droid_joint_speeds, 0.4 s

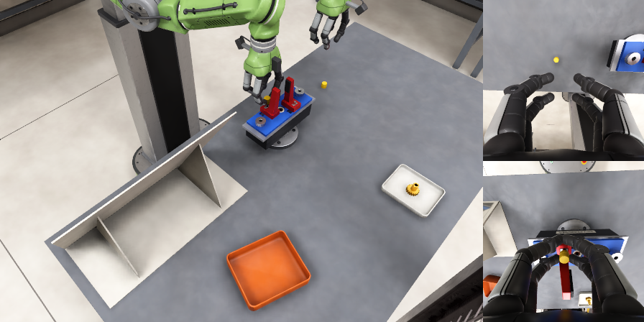R joints -22 -13 58 64 127 136 61, 471 -43 146, 5 0 -100, 0 100 0, 0, tips 18 -6 145, 18 4 145, -18 15 146, -18 -13 146. L joints 4 -23 80 54 123 144 -150, 473 224 190, 0 0 -100, 1 -100 0, 29, tips 18 23 147, 18 -23 147, -18 -23 146, -18 23 147. Torso joints 848. Base. Camera 948 -607 828, -42 43 -80, 71 70 1

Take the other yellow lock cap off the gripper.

[0.16, -0.19, 0.16, 0.09, -0.07, 0.10, -0.23, 1.00, 0.000, 0.000, 0.000, 0.000, 0.000, 0.000, 0.000, 0.000, 0.000, 0.000, 0.000, 0.000, 0.00, -0.01, 0.01, 0.01, 0.00, 0.00, 0.00, 0.77, 0.000, 0.000, 0.000, 0.000, 0.000, 0.000, 0.000, 0.000, 0.000, 0.000, 0.000, 0.000, 0.000, 0.000, 0.000, 0.000]
